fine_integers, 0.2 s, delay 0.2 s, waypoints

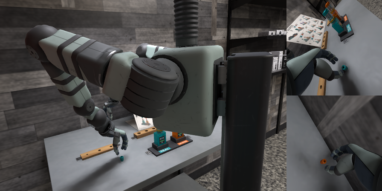R 649 -307 51, 1 0 -100, 97 -26 1, 30, tips 13 18 105, 20 60 105, 5 61 105, -9 34 56. L 344 -15 53, -1 0 -100, 0 100 0, 30, tips 13 -18 104, 20 -61 105, 5 -61 105, -8 -34 55. Base. Camera -97 533 451, 48 -84 -24, -87 -48 -7
64863,-30658,5090,24894,19087,64,2952,1275,1838,10466,1983,6020,10514,521,6079,10525,-879,3412,5581,34414,-1479,5264,-45,-31301,-21,3028,1266,-1792,10415,1958,-6083,10503,544,-6076,10497,-812,-3396,5503,0,0,0

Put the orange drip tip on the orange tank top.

65062,-30238,3330,24849,19212,41,2852,1241,1806,10475,1986,6018,10517,491,6056,10550,-884,3449,5491,34306,-1388,3335,-46,-31300,-23,3015,1276,-1770,10417,1956,-6089,10501,542,-6062,10542,-810,-3396,5513,-16,-3,0
